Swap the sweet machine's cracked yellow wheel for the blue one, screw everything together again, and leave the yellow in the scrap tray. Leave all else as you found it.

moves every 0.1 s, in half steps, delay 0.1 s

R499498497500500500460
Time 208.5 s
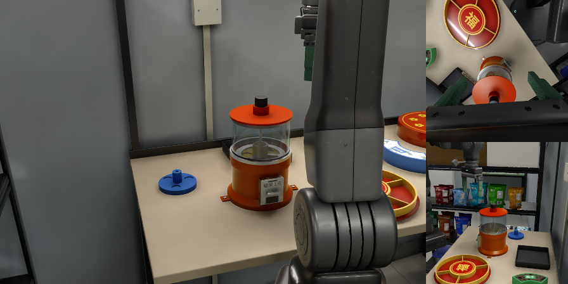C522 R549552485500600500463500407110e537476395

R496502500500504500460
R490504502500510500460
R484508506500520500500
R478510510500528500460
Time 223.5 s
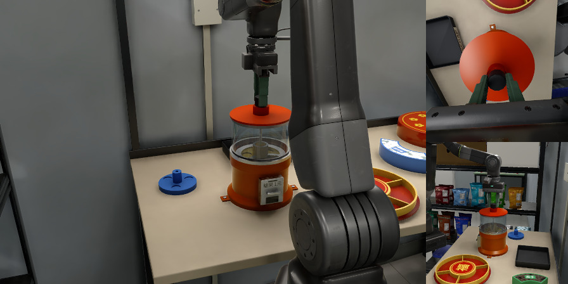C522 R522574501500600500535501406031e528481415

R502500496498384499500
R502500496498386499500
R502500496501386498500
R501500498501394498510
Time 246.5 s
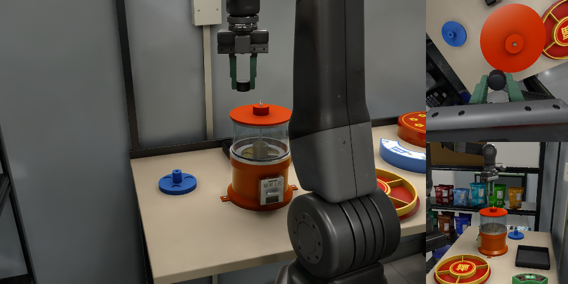C522 R509562488501600500599499488030e528477402

R449580448500524500500
R448580447500526500500
R449580448500528500500
R450580450500528500500
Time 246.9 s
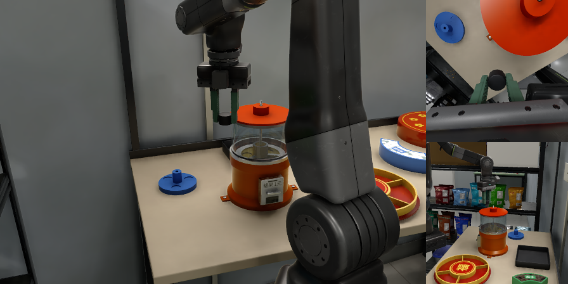C522 R498579477501600500596499470030e526477400

R450580450501526503500
R449580448501526503500
R449580448500526500500
R450580450500526500500
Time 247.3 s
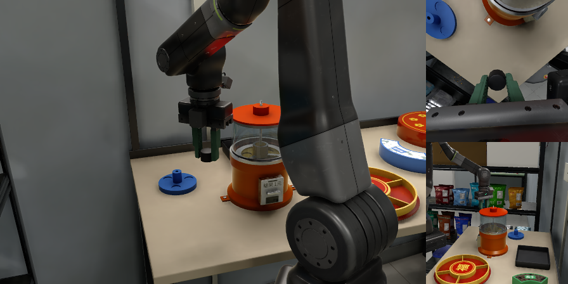C522 R487597467500600500588500452030e519479403

R450580450499524502500
R451580449499522502500
R451580449500520500500
R454580452500518500500
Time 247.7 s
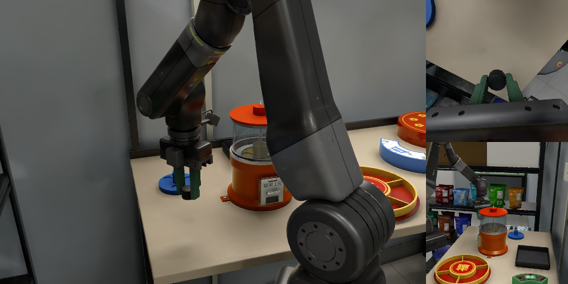C522 R476614456500600500577500437030e507483408

R466574464499512502500
R480564477501508503500
R492548489
R498534495500502500500
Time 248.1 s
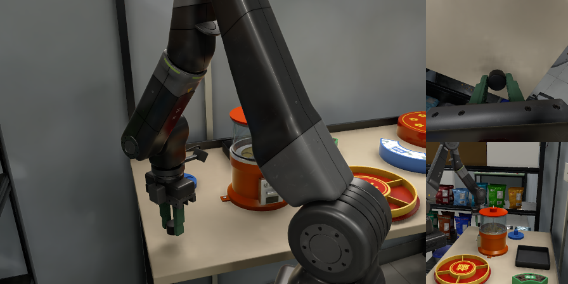C522 R468630449500600500571500429030e492490412

R501516498
hold
hold
hold
hold
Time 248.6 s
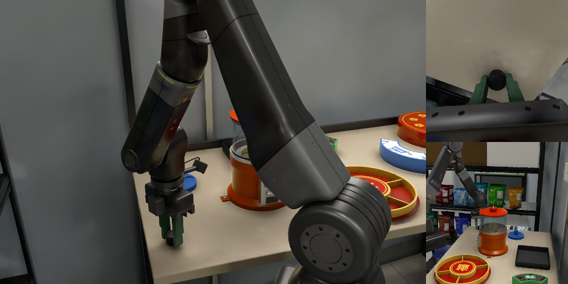C522 R468635448500600500570500429030e488493414

R502498501
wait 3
R503500499
R503504499
R501508498
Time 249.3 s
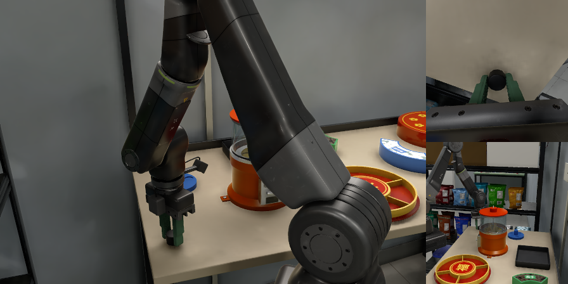C522 R468635449500600500570500429030e489493415

R501508498
R501508498
R503508499
R501498498
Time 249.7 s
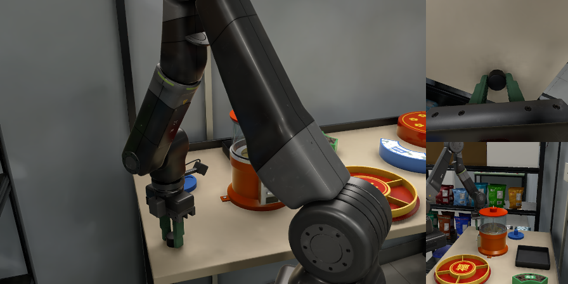C522 R468636449500600500570500429030e488494415

hold
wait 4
R503500499500500500522
hold
hold
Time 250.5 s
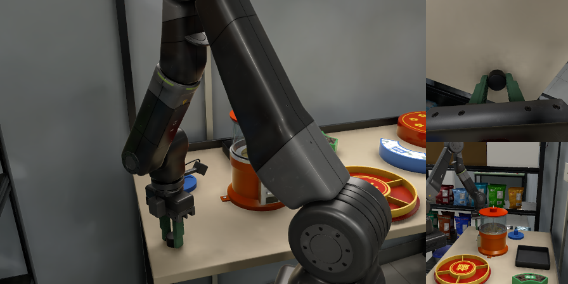C522 R468636448500600500570500429030e488494415

hold
hold
hold
hold
hold
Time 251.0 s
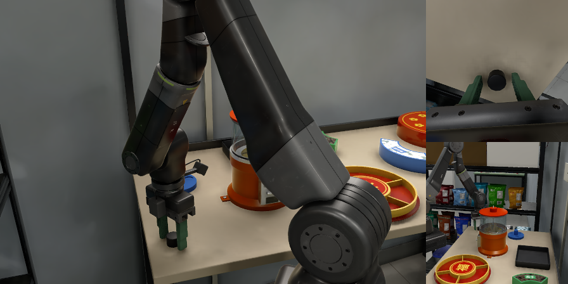C522 R468636448500600500570500429052e488494415

R500492500
R501474498
R504454502502502501500
R510434507502506501500
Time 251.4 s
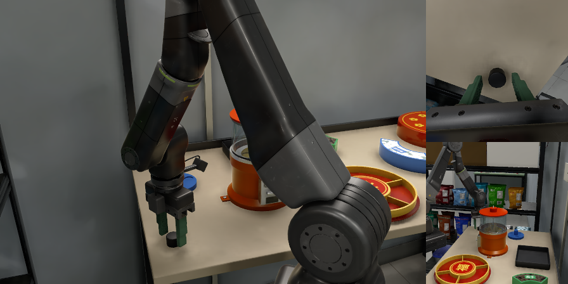C522 R468633449500600500570500429052e489492414

R520422518500508500509
R536418532500510500500
R548420544500514500500
R552420549500514500500
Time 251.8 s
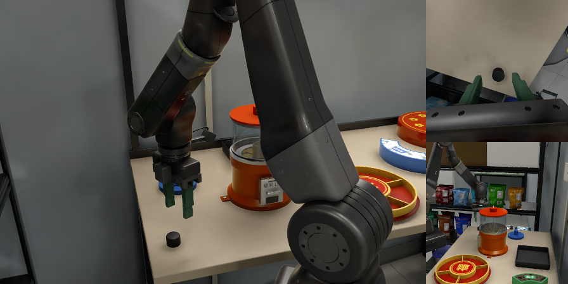C522 R474617454500600500565500424061e502484408

R552422550500516500500
R552422550501516498500
R552422549501516498500
R552422549500518500500
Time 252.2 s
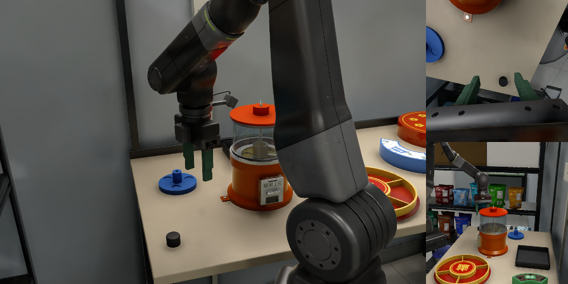C522 R485600465500600500556500417061e516480404

R552422549500518500500
R550420550501518498500
R550420550501518498500
R551422548500518500500
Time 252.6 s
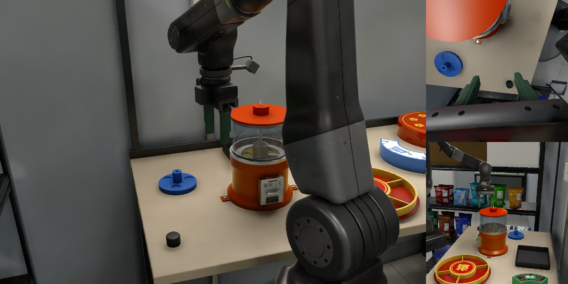C522 R496583476500600500544500410061e524478401

R552422549500518500500
R552422550501516498500
R550426550501514498500
R552438549500514500500
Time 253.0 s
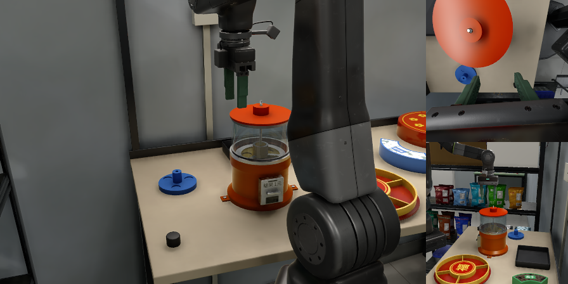C522 R507566486500600500533500405061e528477401

R553460551500512500500
R554494554501510498500
R549524547501510498500
R536546532500508500500
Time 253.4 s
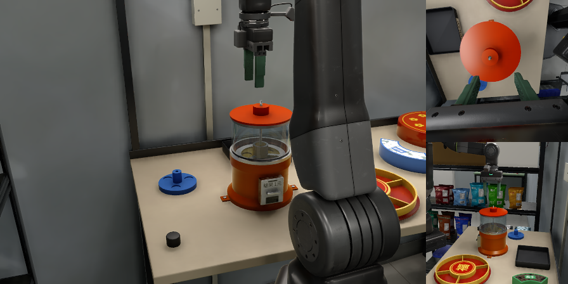C522 R519560498500600500524500403061e529478407

R520552518500506500500
R506544505
R501528498
hold
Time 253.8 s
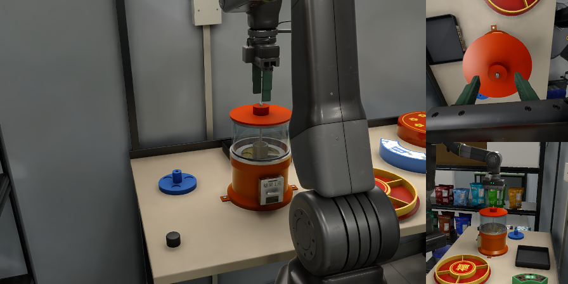C522 R522570502500600500521500402061e529481414

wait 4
R499500497
hold
hold
R499516497
R499530497
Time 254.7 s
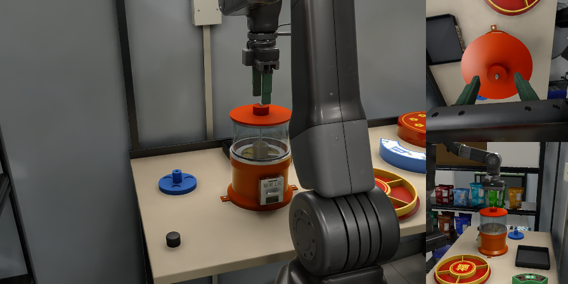C522 R522571501500600500521500402061e529481414

R498534499
R501528498
R501516498
hold
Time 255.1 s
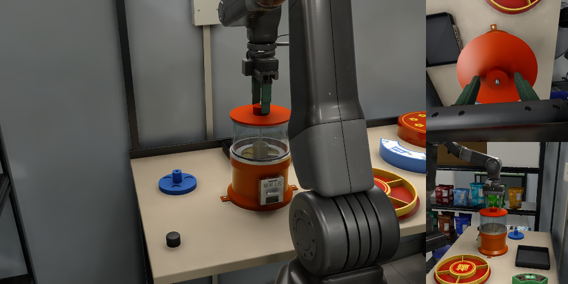C522 R522578502500600500521500402061e528482417

hold
R499498497500500500460
R499500497500500500460
R499500497500500500460
hold
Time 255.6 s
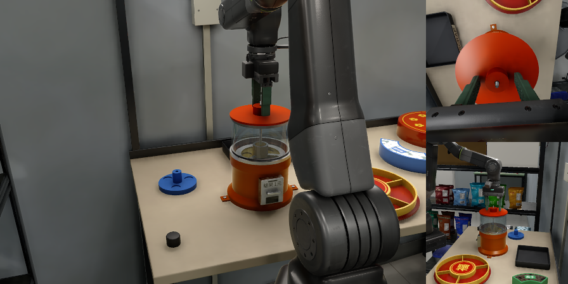C522 R522579501500600500521500402058e528482417

R501498498500500500460
R501498498500500500490
R501498498500500500490
R499498497500500500490
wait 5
R501484498
R501464498500502500500
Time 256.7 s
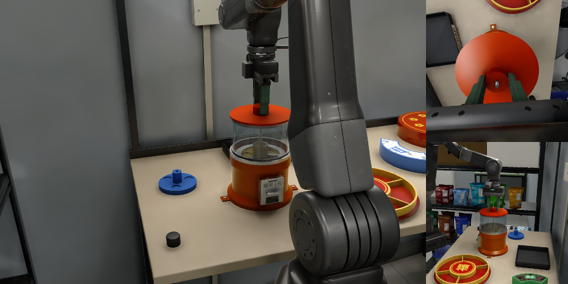C522 R522579501500600500521500402039e528482417

R501438498500506500500
R498420499500510500500
R489414508500514500500
R479420521500516500500
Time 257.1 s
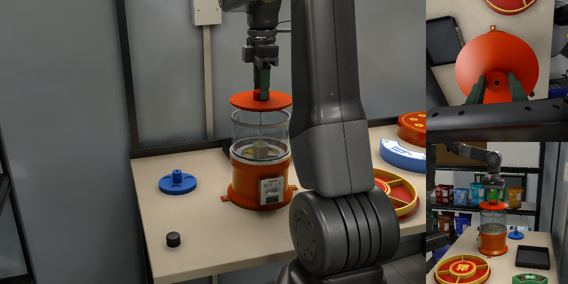C522 R522567502500600500517500401039e529480414

R464446540500516500500
R451474554500518500500
R443510562500520500500
R441538565502524501500
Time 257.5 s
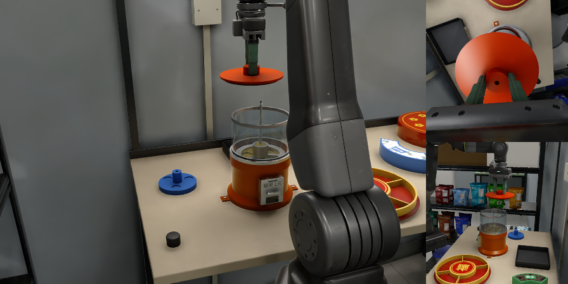C522 R515555510500600499504499400039e526483419

R439554564502526501500
R439558564502526501500
R441558565500526500500
R443558566500528500500
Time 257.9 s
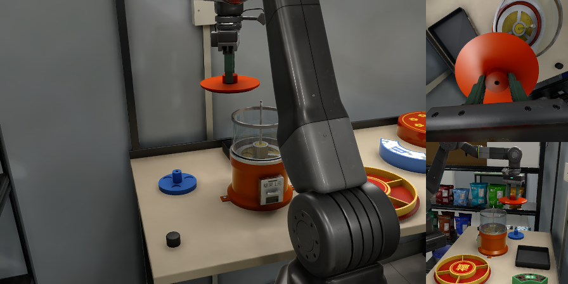C522 R502565524500600500486500401039e518491434

R446562559502528501500
R452566551502526501500
R462576544502526501500
R466588539502528501500
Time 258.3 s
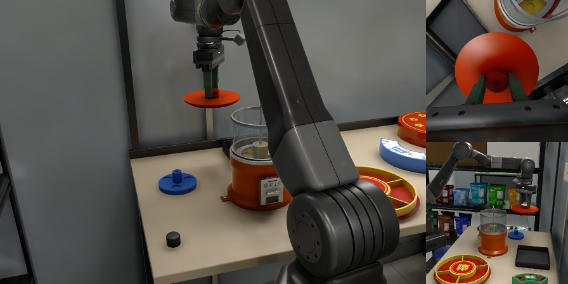C522 R490579538500600499466500406039e510503448

R468592536502526501500
R467592533500524500500
R468592536500524500500
R468594536502522501500
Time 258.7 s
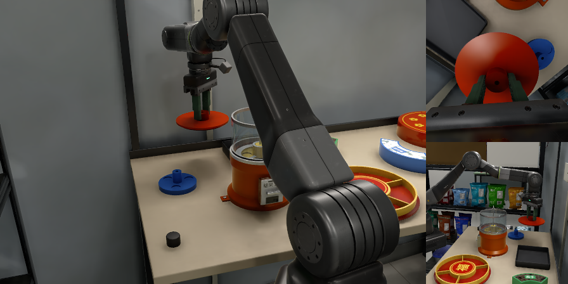C522 R483599546500600499448500414039e503516459

R476592528502520501500
R482588520502516501500
R490582511502512501500
R497572501500510500500
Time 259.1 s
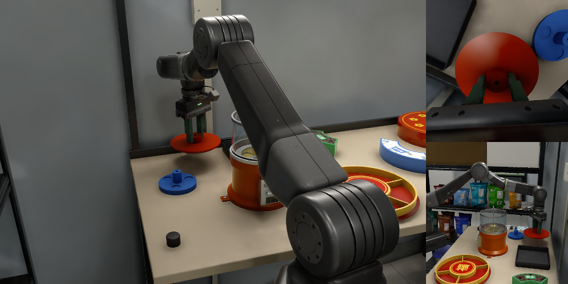C522 R477619553500600500436500423039e498531467

R502552496
R502534496
R501518498
R501508498502500501522
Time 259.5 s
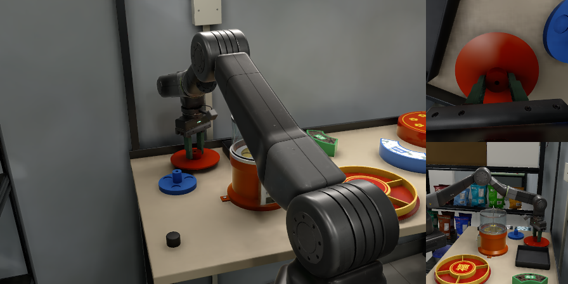C522 R477632554500600500433500426039e497538470

hold
R501498498500500500500
hold
hold
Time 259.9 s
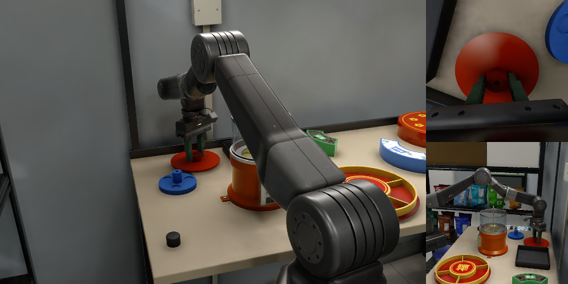C522 R477633554500600500433500426049e497538470

hold
hold
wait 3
R502496496
hold
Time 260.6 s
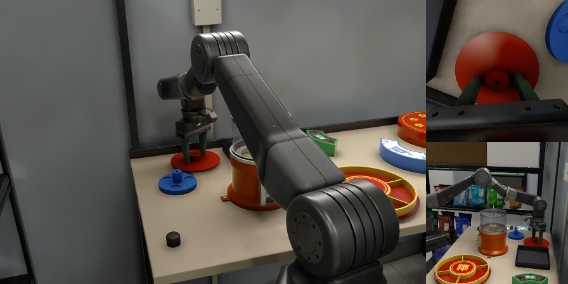C522 R477633554500600500433500426061e497538470

hold
hold
R501480498
R502458496500498500500
R507434490500492500500
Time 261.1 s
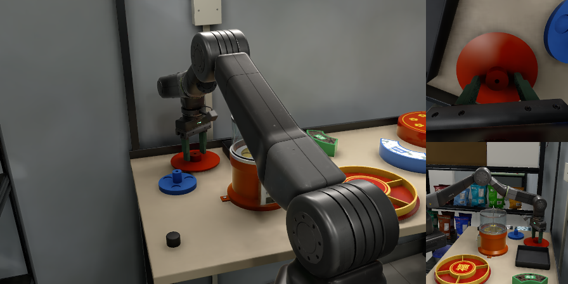C522 R477630554500600500433500426061e497537470

R515424478500488500465
R527416462500484500500
R538418447500482500500
R543418441500478500500
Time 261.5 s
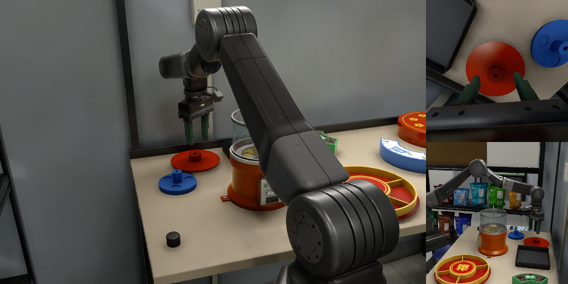C522 R481615548500600500440500420061e500526464

R542418438500476500500
R541418440500474500500
R541418440498474499500
R541420440498472499500
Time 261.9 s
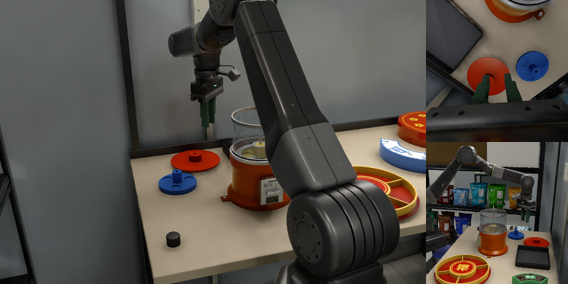C522 R490597535500600501456500410026e507507452

R542420438500472500500
R545422437500472500500
R546426435498472499500
R549434432499470497500
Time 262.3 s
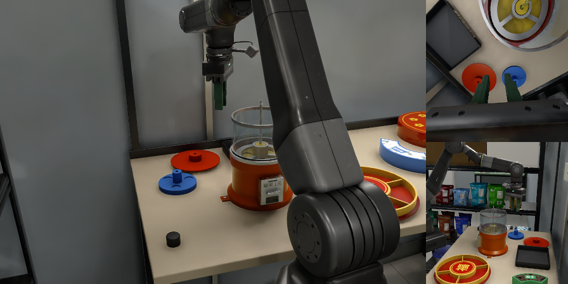C522 R499581522499600500476500403026e515494438

R552440427501470498500
R553440423500472500500
R553440423498474499500
R552442425498476499500
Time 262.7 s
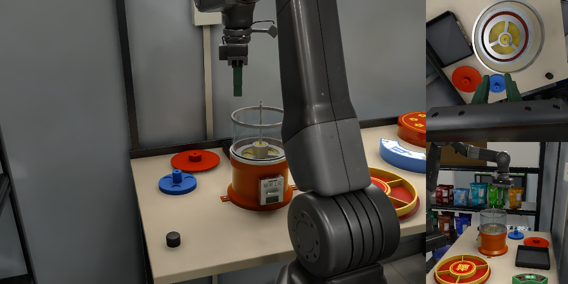C522 R510568507500600501497501400026e523484421

R550446426500478500500
R550466426500480500500
R548494430498482499500
R540528442498484499500
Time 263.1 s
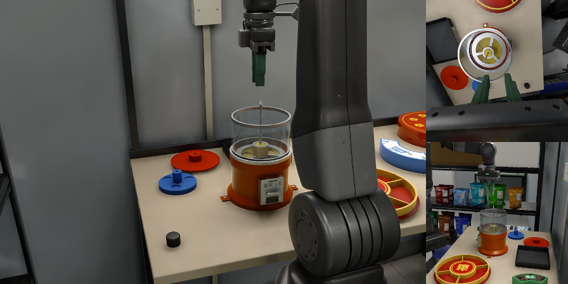C522 R521559492500600501513501401026e530478404

R529554456498488499500
R516568474500494500500
R504568491
R499554497500498500500
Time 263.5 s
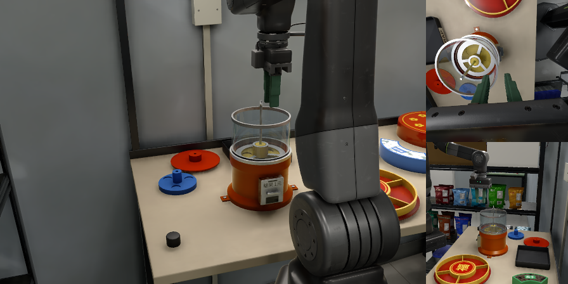C522 R526571484500600500520500402026e533476398

R498536499
R499516497
hold
hold
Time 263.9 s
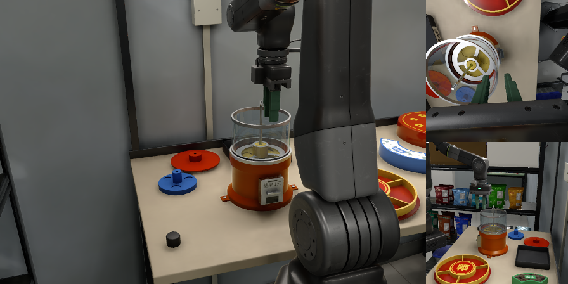C522 R526578484500600500521500402026e532477401

hold
hold
hold
R498500499
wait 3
R501512498
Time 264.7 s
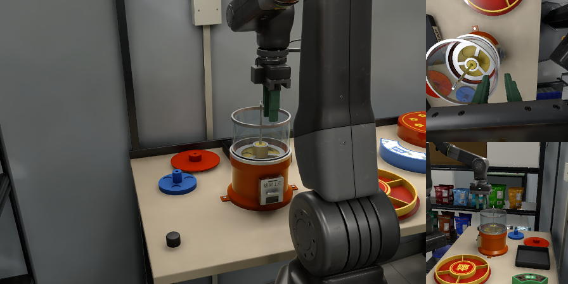C522 R526578484500600500521500402026e532477402

R501526498
R501538498
R499544497
R499536497
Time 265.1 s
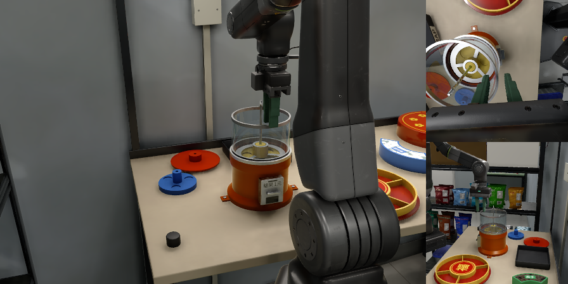C522 R526582484500600500521500402026e531478404

R499524497
R501512498
hold
hold
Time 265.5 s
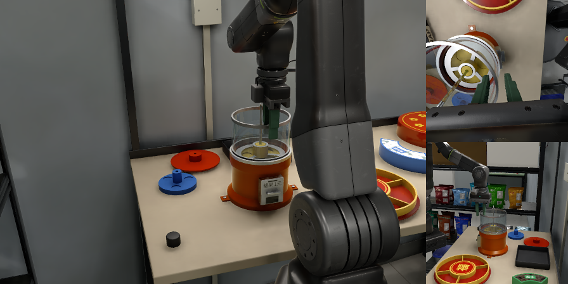C522 R526589484500600500521500402026e530478407

R499498497501500498474
hold
R498500499
hold
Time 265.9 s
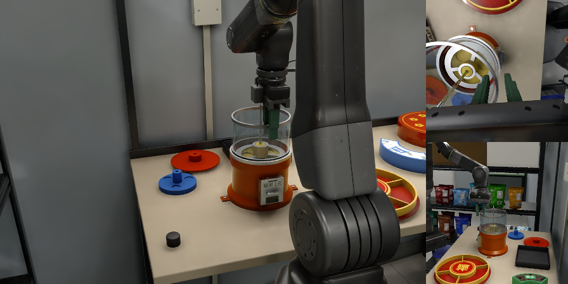C522 R526588484500600500521500402026e530478407

hold
hold
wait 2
R499482497500502500500
R499462497500504500500
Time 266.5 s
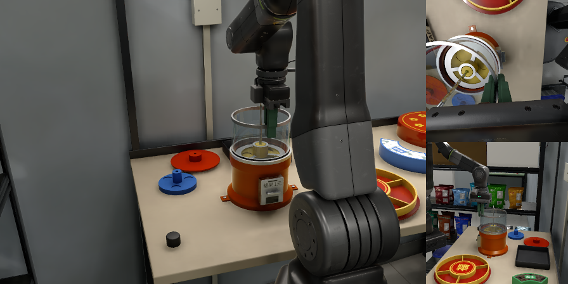C522 R526589484500600500521500402004e530478407

R501434498502508501500
R501410498502512501500
R500394500502518501500
R498388499502522501500
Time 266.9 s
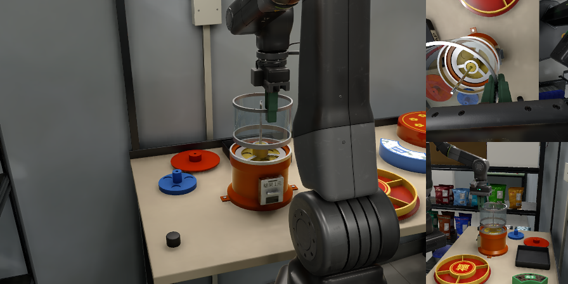C522 R526576484500600499515499401004e532477401

R498386499502526501500
R495388496502528501500
R485402484502526501500
R470420470503526499500
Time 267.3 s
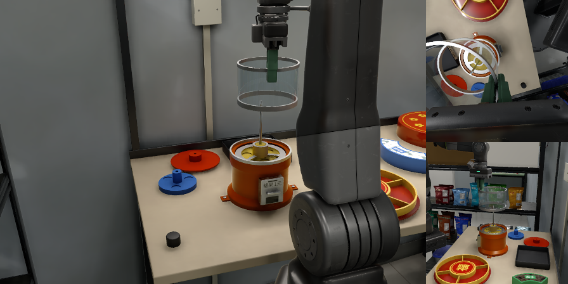C522 R526553484500600499496499400004e534476394

R452452456503526499500
R438484444502528501500
R432518437500530500500
R429542434500532500500
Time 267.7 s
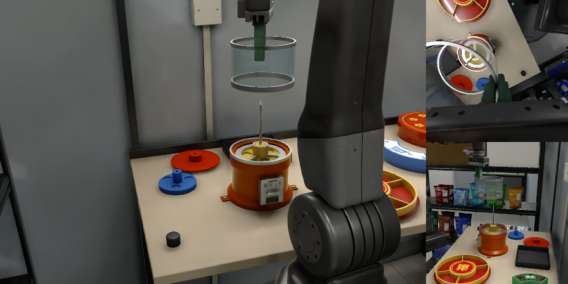C522 R516542476500600500476500403004e536475385

R429554434502534501500
R434556438502534501500
R445568448502532501500
R453582458502532501500
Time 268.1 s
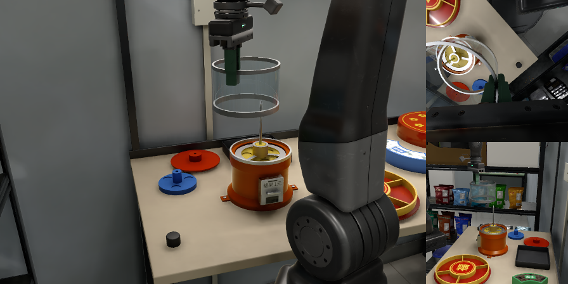C522 R502553462501600500453500412004e538475380

R459592461500534500500
R460594462500534500500
R460596464502532501500
R461596464502530501500
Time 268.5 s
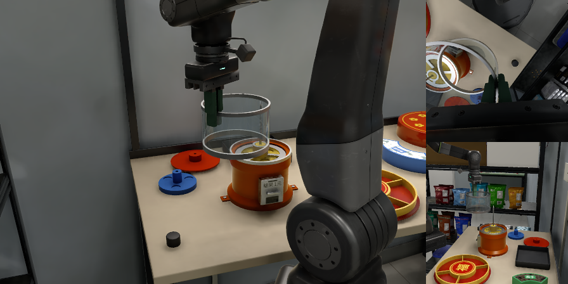C522 R491575452500600499431500428004e535475384

R470594470501528498500
R477594478501526498500
R488600488501524498500
R498604495501520498500
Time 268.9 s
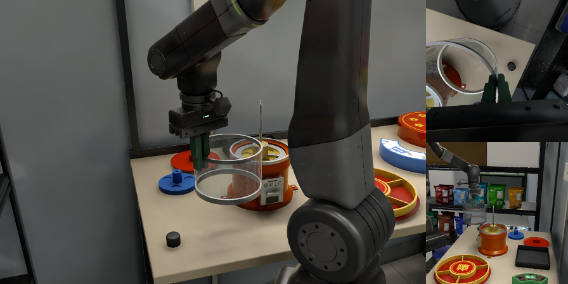C522 R485593447500600499419500442004e527476390

R503594499503516499500
R502578501503512499500
R500556500501508498500
R501536498
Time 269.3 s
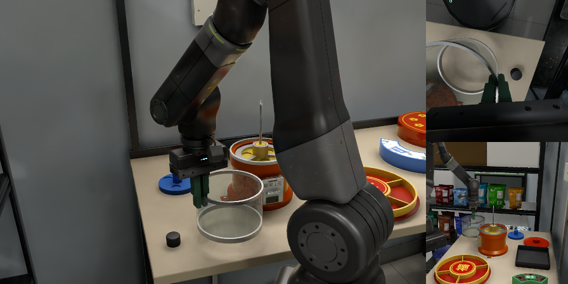C522 R484614447500600500412500453004e513480401

R503518499
R503508499501500498522
hold
hold
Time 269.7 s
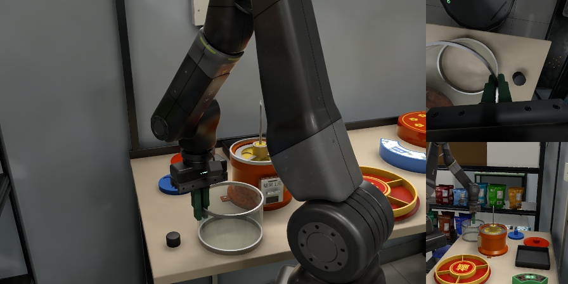C522 R484620447500600500411500454004e508482405

hold
hold
hold
hold
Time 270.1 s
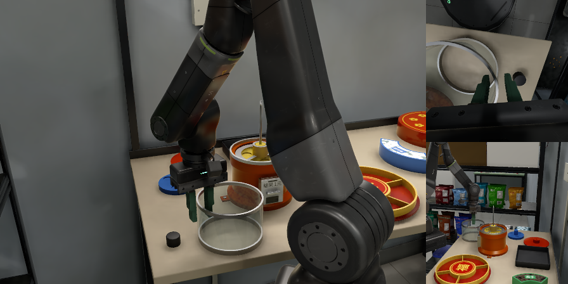C522 R484620447501600500411500454026e508482405

hold
hold
hold
R503500499
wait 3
R501478498500498500500
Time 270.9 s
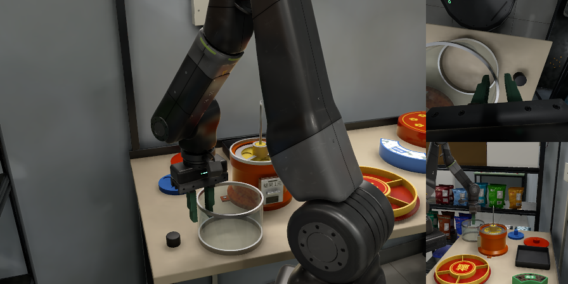C522 R485620447501600500411501454026e508482405

R501454498498494499500
R503428499496486498500
R506414505493476497534
R520414523492470494500
